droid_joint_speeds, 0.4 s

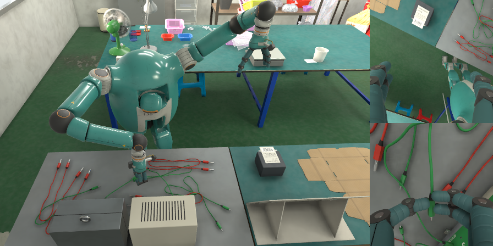R joints 92 61 -92 111 84 -75 66, 426 -206 79, 1 -11 -99, 100 9 0, 3, tips 0 -11 129, 12 8 129, -12 10 131. L joints 154 84 -112 79 -57 115 -66, 397 382 522, 0 0 -100, 0 -100 0, 126, tips 0 75 145, 12 -74 147, -12 -74 147. Torso joints 471. Base. Camera 1158 -351 1052, -67 35 -65, 45 89 2

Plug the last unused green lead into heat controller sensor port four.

[0.07, -0.25, -0.01, -0.55, 0.06, 0.17, -1.99, 1.00, 0.000, 0.000, 0.000, 0.000, 0.000, 0.000, 0.000, 0.000, 0.000, 0.00, 0.00, 0.00, 0.00, 0.00, 0.00, 0.00, 0.00, 0.000, 0.000, 0.000, 0.000, 0.000, 0.000, 0.000, 0.000, 0.000, 0.000, 0.000, 0.000, 0.000]
